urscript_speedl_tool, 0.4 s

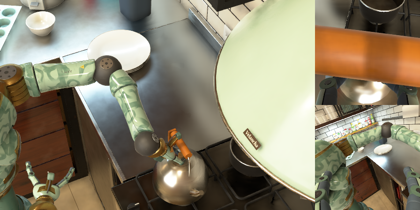R -253 939 670, -6 16 98, 97 26 1, 83, tips 0 -50 96, 0 49 97. L 58 1199 895, 56 77 32, 49 0 -87, 14, tips 0 12 96, 0 -13 96. Camera 1376, -1 74 68, 100 1 0

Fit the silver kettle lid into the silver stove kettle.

speedl(in_tool([0.000, 0.000, -0.001, 0.00, 0.00, 0.00]), a=5) # right
rq_move(0) # right
set_thumb([0.000, 0.000, 0.000]) # right
set_index([0.000, 0.000, 0.000]) # right
speedl(in_tool([0.003, -0.001, -0.004, 0.00, 0.00, 0.00]), a=5) # left
rq_move(188) # left
set_thumb([0.000, 0.040, 0.012]) # left
set_index([0.000, -0.052, 0.017]) # left
